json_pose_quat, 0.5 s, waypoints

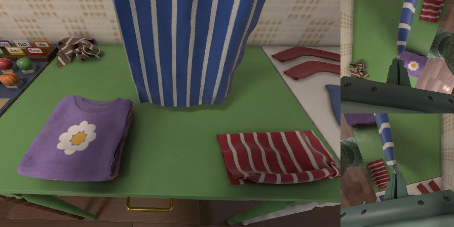R 540 -142 1205, 13 10 -99, 99 -1 13, 2. L 537 77 1204, 14 -11 -98, -99 1 -14, 2. Base. Head 0 50. Camera 244 0 1159, 64 0 -77, 0 -100 0
{"right": {"position": [0.540, -0.142, 1.205], "rotation": [0.010, 0.705, 0.704, 0.084], "gripper": 0.002}, "left": {"position": [0.537, 0.077, 1.204], "rotation": [0.011, -0.698, 0.711, -0.087], "gripper": 0.002}, "base": [0.000, 0.000, 0.000], "head": [0.001, 0.873]}

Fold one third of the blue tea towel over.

{"right": {"position": [0.538, -0.144, 1.205], "rotation": [0.011, 0.705, 0.704, 0.084], "gripper": 0.000}, "left": {"position": [0.537, 0.078, 1.204], "rotation": [0.012, -0.698, 0.711, -0.087], "gripper": 0.000}}
